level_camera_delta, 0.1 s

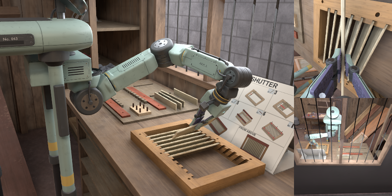R 190 427 967, -40 83 38, 56 55 -62, 6. Base. Camera 541, 0 32 95, 100 -1 0

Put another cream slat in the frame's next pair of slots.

R510504434505518505494 B500500500
